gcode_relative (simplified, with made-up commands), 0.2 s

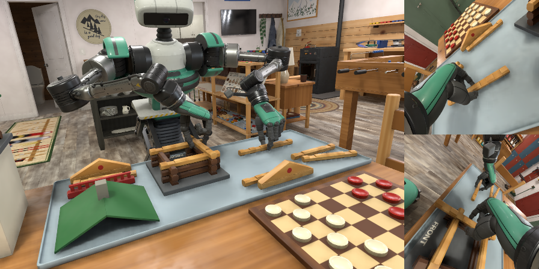R 554 -65 78, 2 1 -100, 0 100 1, 13, tips 15 28 125, 15 66 126, 6 45 71, -10 41 63, -21 40 58. L 562 170 22, 0 1 -100, -100 -1 0, 5, tips 15 -32 124, 16 -60 125, 6 -44 67, -10 -40 59, -21 -40 53. Base. Camera 1216 -326 340, -88 36 -32, 40 91 -6

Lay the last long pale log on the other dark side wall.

T1 G91 G1 X-0.3 Y-3.4 Z12.6 A0.0 B0.0 C-1.0 S13.0
T1 M100 (middle) 0.3 -1.2 1.0
T1 M100 (ring) 0.3 -0.5 1.3
T2 G91 G1 X0.0 Y0.0 Z0.0 A0.0 B0.0 C0.0 S0.0
T2 M100 (middle) 0.0 -0.1 -1.9
T2 M100 (ring) 0.0 -1.0 -1.5
T2 M100 (little) -0.4 -0.4 -1.2
